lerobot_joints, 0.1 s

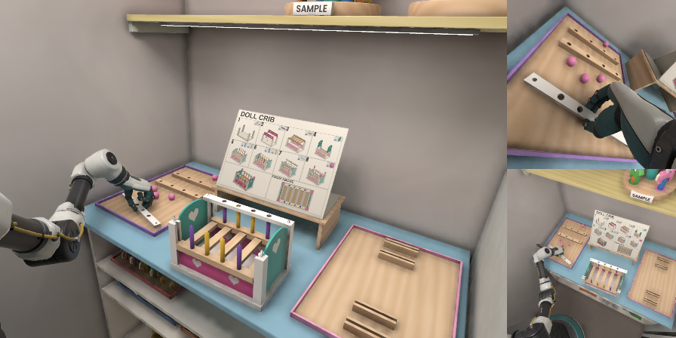R joints 45 5 64 -27 -83 58, 624 -364 22, 0 1 -100, 47 -88 0, 18, tips 15 30 124, 24 63 125, 6 63 125, -10 41 57, -21 41 52. Torso joints 259. Base. Camera -412 -495 601, 89 -24 -40, -25 -97 3
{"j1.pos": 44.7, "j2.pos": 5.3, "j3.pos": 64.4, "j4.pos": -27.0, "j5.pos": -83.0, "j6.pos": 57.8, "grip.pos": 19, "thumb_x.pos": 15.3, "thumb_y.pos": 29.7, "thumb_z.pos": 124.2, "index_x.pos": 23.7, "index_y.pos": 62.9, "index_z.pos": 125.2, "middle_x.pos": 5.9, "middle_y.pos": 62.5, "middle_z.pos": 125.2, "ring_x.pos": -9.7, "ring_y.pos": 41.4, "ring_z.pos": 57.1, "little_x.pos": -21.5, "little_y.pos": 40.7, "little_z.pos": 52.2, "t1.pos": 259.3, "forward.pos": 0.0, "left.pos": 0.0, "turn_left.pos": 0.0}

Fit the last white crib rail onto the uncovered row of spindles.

{"j1.pos": 45.8, "j2.pos": 5.5, "j3.pos": 66.7, "j4.pos": -26.7, "j5.pos": -85.9, "j6.pos": 56.1, "grip.pos": 3, "thumb_x.pos": 16.1, "thumb_y.pos": 42.7, "thumb_z.pos": 120.4, "index_x.pos": 22.8, "index_y.pos": 57.0, "index_z.pos": 123.5, "middle_x.pos": 5.6, "middle_y.pos": 55.6, "middle_z.pos": 122.4, "ring_x.pos": -10.6, "ring_y.pos": 42.1, "ring_z.pos": 56.5, "little_x.pos": -21.4, "little_y.pos": 41.3, "little_z.pos": 50.7, "t1.pos": 259.4, "forward.pos": -0.1, "left.pos": 0.0, "turn_left.pos": 0.0}
